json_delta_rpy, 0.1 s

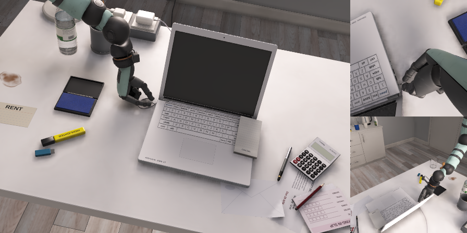R 278 -162 750, 76 -15 -63, -64 -33 -69, 0, tips 15 37 124, 21 54 126, 5 45 65, -12 42 58, -28 39 53. Base. Camera 76 -983 1628, 23 63 -74, 97 -22 11

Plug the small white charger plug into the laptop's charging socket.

{"arm": {"position": {"x": 0.5, "y": -0.8, "z": -1.0}, "rotation": {"roll": 0.5, "pitch": -0.2, "yaw": -0.3}}}
